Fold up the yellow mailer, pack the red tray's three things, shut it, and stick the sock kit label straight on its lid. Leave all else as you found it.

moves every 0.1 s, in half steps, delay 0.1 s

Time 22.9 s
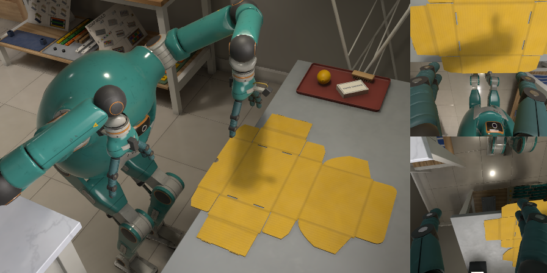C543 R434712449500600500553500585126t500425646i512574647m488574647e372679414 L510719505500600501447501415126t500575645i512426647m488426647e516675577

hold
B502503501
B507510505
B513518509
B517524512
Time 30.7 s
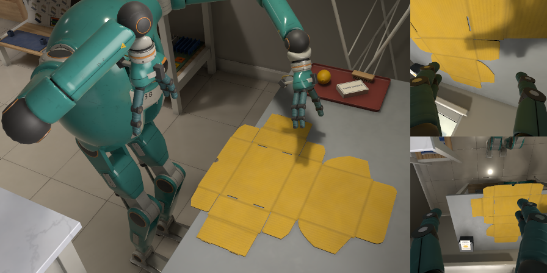C543 R456669458501600500548499588126t500425646i512574647m488574647e397644424 L561733515513584447560535571126t500575645i512426647m488426647e526667613

hold
L500500500
Lt500499500i500501500m500501500
L500514500t500491500i500509500m500509500
L500538500t500488500i500512500m500512500
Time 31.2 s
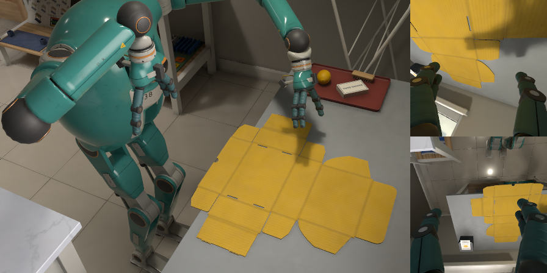C543 R456669458501600500548499588126t500425646i512574647m488574647e397644424 L561733515513584448561535571126t500575645i512426647m488426647e526667613

L500540500t500489500i500511500m500511500
L500518500t500492500i500511500m500511500
L500502500t500493500i500511500m500511500
Lt500494500i500511500m500511500
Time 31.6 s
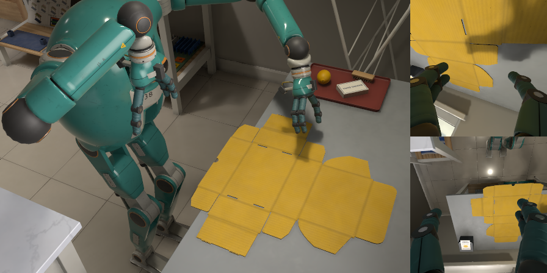C543 R456669458501600500548499588126t500425646i512574647m488574647e397644424 L561739515513584448561535571101t500560646i512442647m488442647e526670612

Lt500494500i500511500m500511500
Lt500494500i500511500m500511500
Lt500493500i500511500m500511500
R504502499 Lt500492500i500511500m500511500
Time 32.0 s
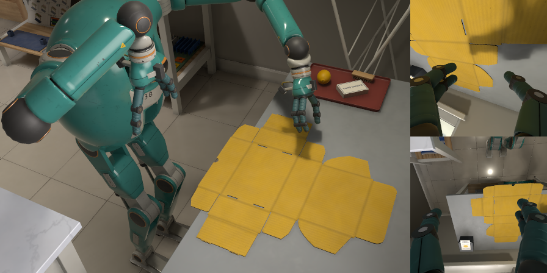C543 R456669458501600500548499588126t500425646i512574647m488574647e397644424 L561739515513584448561535571083t500554646i512454647m488454647e526670612

R513506500500502497500 Lt500491500i500505500m500505500
R524510501499502493500 Lt500491500i500505500m500505500
R531514500498504491500 Lt500491500i500504500m500504500
R541518500498504488500 Lt500490500
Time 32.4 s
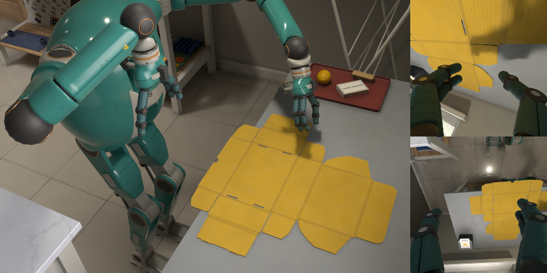C543 R460671458504600500549498587126t500425646i512574647m488574647e398644423 L561739515513584448561535571061t500542646i512464647m488464647e526670612

R550522501499504486500 Lt500493499i500508499m500508499
R558526501498504481500 Lt500497500i500501500m500501500
R567528502498504478500 Lt500499500
R575528503498504476500 Li500498500m500498500
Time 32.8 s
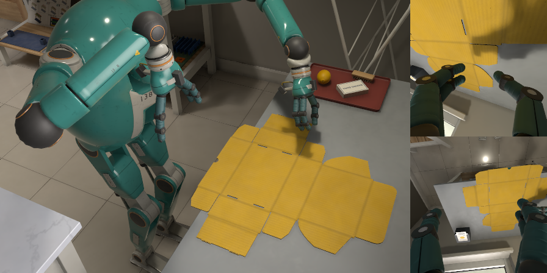C543 R471676458516599498552493585126t500425646i512574647m488574647e403647423 L561739515513584448561535571049t500535646i512469647m488469647e526670612

R581530504497502471500e521518501
R586530504496502470500
R587528501496502467500
R588526497494500464500
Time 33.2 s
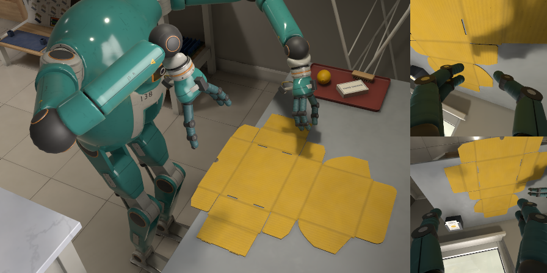C543 R490683459536593495551485584126t500425646i512574647m488574647e408652424 L561739515513584448561535571050t500535646i512467647m488467647e526670612

R589522492492498462500
R584514483488498460500
R578508469484498459500e500524497
R570500456480498460500e491520495
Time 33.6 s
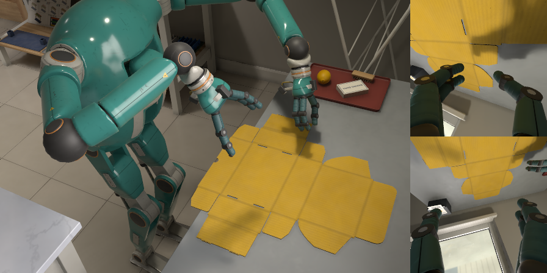C543 R510686456560579489545477586126t500425646i512574647m488574647e413659424 L561739515513584448561535571050t500535646i512467647m488467647e526670612

R559492446475496461500
R551488442471494462500
R544486443467492463500
R537484451462490464500e479520494
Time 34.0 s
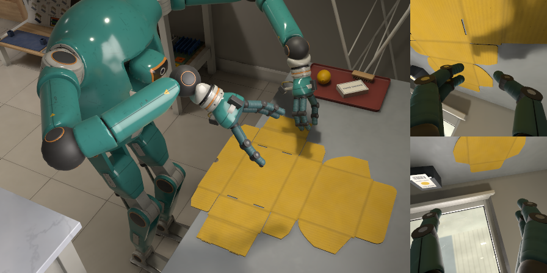C543 R523684444581555479536482592126t500425646i512574647m488574647e411664423 L561739515513584448561535571050t500535646i512467647m488467647e526670612

R529484460459486466500e478518495
R523488471457482470500e478522495
R516492479454480473500e478522495
R510500487451478478500e478522495
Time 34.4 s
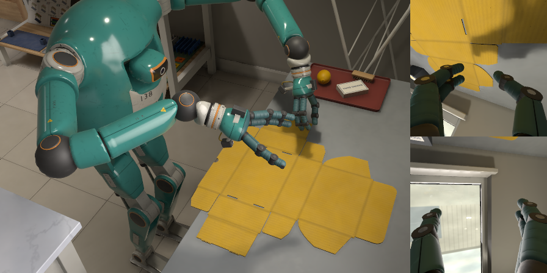C543 R530681436593527476523505597126t500425646i512574647m488574647e406668421 L561739515513584448561535571050t500535646i512467647m488467647e526670612

R502500493448476481500e476520496
R497504500445476483500
R498508507440472487500e479514497
R501510520438468491500e486508499
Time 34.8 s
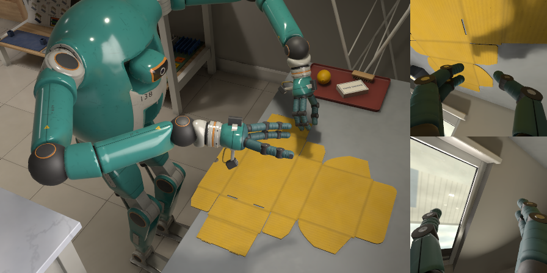C543 R530681436599506488509542591126t500425646i512574647m488574647e401673421 L561739515513584448561535571050t500535646i512467647m488467647e526670612

R505514535437466495500e497508500
R509520552434462495500e507510502
R512536565432458499500
R511542566433458503500
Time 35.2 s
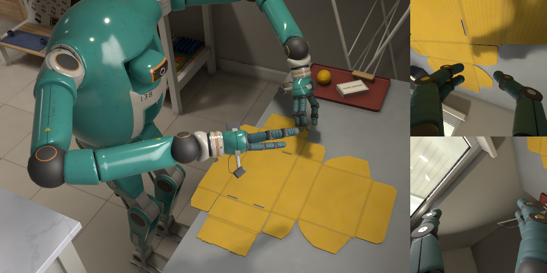C543 R531685445599502514490580560126t500425646i512574647m488574647e400675420 L561739515513584448561535571050t500535646i512467647m488467647e526670612

R507556562433460506500
R503566554434460508500e526510507
R499574540435462509500e526512507
R495582525438468512500e525508505
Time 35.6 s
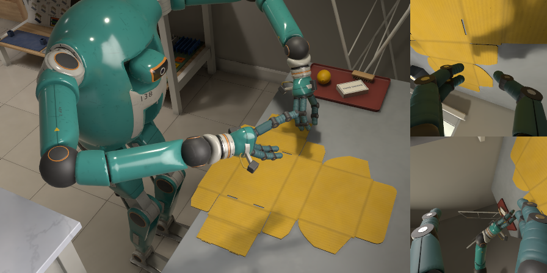C543 R532699459590520538475597507126t500425646i512574647m488574647e406676422 L561739515513584448561535571050t500535646i512467647m488467647e526670612

R493582514440470516500e524506507
R492578499443472516500e524504507
R488574489445476515500e522502508
R486574480449480516500e519504508
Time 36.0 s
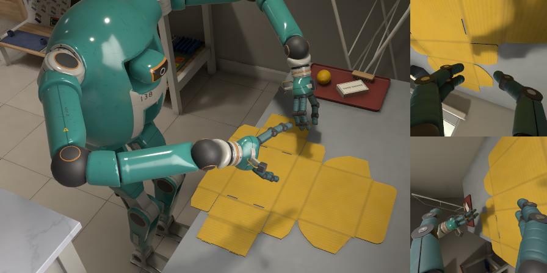C543 R530717461578548541469586459126t500425646i512574647m488574647e411678423 L561739515513584448561535571050t500535646i512467647m488467647e526670612

R488562473452482517500e519500508
R487558469456484516500e518502506
R489548468460486515500e517502504
R490540466463490515500e515500506
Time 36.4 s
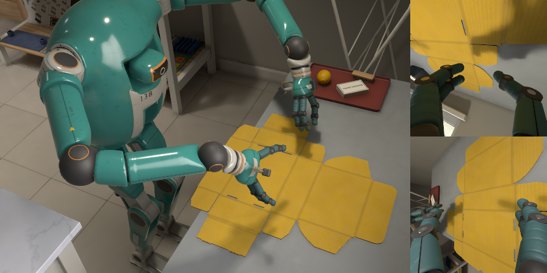C543 R527732454566569530468561428126t500425646i512574647m488574647e415679425 L561739515513584448561535571050t500535646i512467647m488467647e526670612

R490534466467492514500e514500504
R491526471473492512500e511500504
R491524474478494511500e508502504
R495512475482496507500e505500503
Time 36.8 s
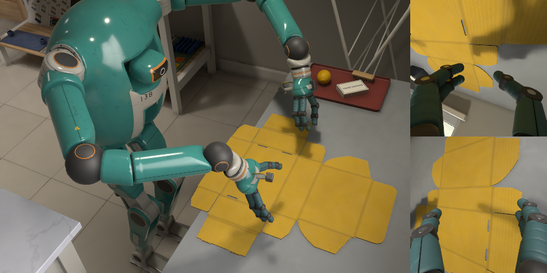C543 R525739447557581517469540414126t500425646i512574647m488574647e418679426 L561739515513584448561535571050t500535646i512467647m488467647e526670612

R496512483487498506500
R497510490491498505500
hold
hold
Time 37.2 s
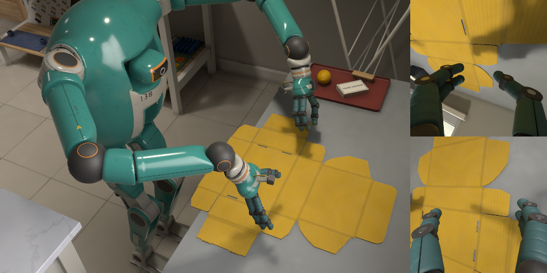C543 R524741444553584510469531410126t500425646i512574647m488574647e419679426 L561739515513584448561535571050t500535646i512467647m488467647e526670612

hold
hold
R500500500
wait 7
R501524502499500498500 L497534503
R501546502 L497568505
R500548503 L497574505
R503532500 L498554501
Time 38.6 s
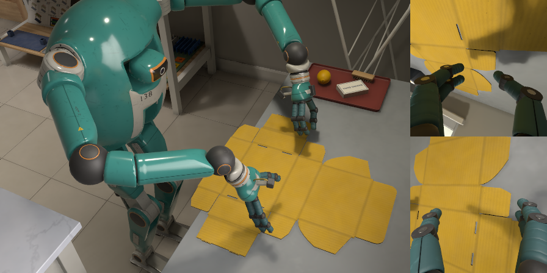C543 R524747444554584510469530410126t500425646i512574647m488574647e420682427 L560747516513584448560535571050t500535646i512467647m488467647e526674612

R500528500 L500540503
R498524501 L498530501
R500512500 L500516500
Lt500501500
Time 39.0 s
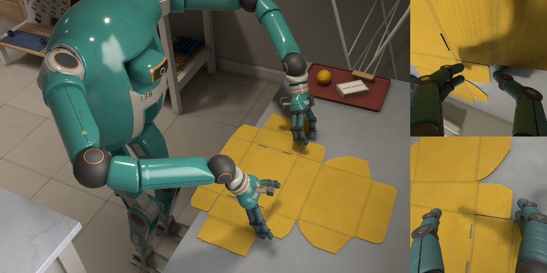C543 R524753444554584510470530410126t500425646i512574647m488574647e420685428 L561755516513584447561535571049t500533645i512467647m488467647e526679610

hold
hold
R496504511 L487506500t500503501
R492504525 L477504503t500504501
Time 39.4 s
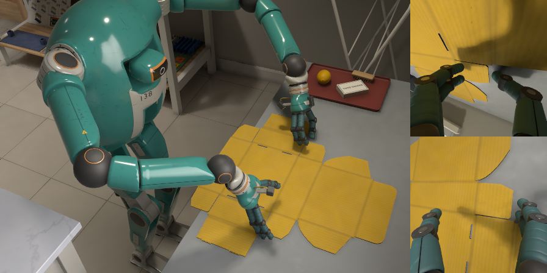C543 R524753444554584509469530410126t500425646i512574647m488574647e420685428 L561756516514584448561534572047t500532645i512467647m488467647e526679610

R481504539 L471502524t500504501
R469502551 L466504544t500504501
R465502555m500497501 L466504554500500503500t500504501
R465504555m500496502 L465504555t500504501e492482550
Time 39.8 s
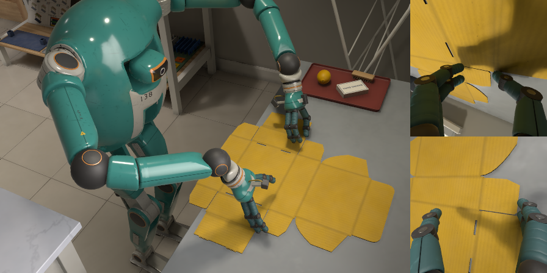C543 R520753451554584509470529409126t500425646i512574647m488577645e418685427 L555755521514584447561535571048t500533645i512467647m488467647e525677616

R465504555 L465504555t500505501
R467504551m500495502 L467504551
R478504533 L478506533
Rm500495502 L491506515
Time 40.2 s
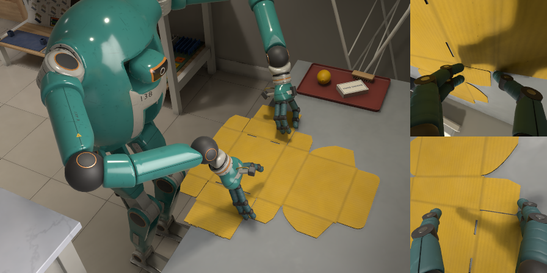C543 R514753461554584509470529409126t500425646i512574647m488576646e415686426 L549755530514584447561535571049t500534646i512467647m488467647e523674627

Rm500495502
hold
R498500504503502500500m500495502 L498502501
R496484517500502500500 L503480503497502505500
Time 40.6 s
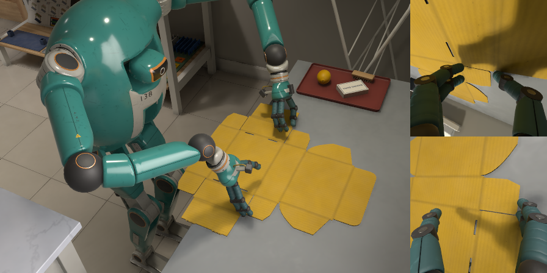C543 R512753464554584509469529409126t500425646i512574647m488575646e415686426 L548755533513584447561535571049t500534646i512467647m488467647e523673628

R491470533496502501500 L508456501490502510500
R482476564487506503500m500499500 L520442496477504516500t500500499e489504530
R473496593481508505500m500502499 L527448496468506524500t500497499e485536533
R470506608478508505500m500503499 L537452498460508527500
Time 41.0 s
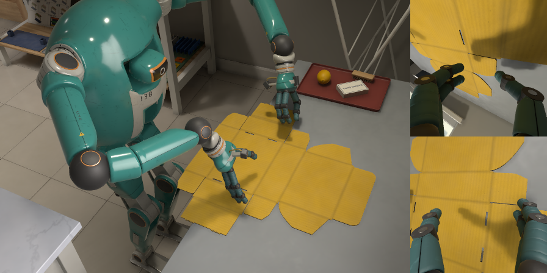C543 R509749474552585501466522409126t500425646i512574647m488571648e418686427 L550746533504578438559548565052t500537646i512467647m488467647e522672632

R468510612475508505500m500503499 L539448494456510531500t500498500
R468512615474510506500e600532578 L538446492453510531500
R468514612475510508500 L536448491451510532500
R473520593479508507500 L536450491451508532500
